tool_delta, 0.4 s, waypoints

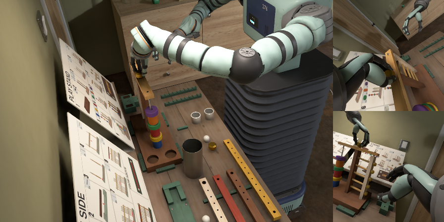R -74 672 1136, -27 71 -65, -85 -50 -19, 46, tips 12 10 105, 18 69 105, 4 68 105. L -138 578 901, -1 100 0, 55 0 -84, 11, tips 14 -29 103, 18 -51 104, 3 -55 105. Base. Camera 882, -6 64 77, 100 9 0

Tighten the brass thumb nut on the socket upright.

R501499499500500500500t500499500i500500500 L501500498500500500489t497495499i500501500m500506498 B500500500
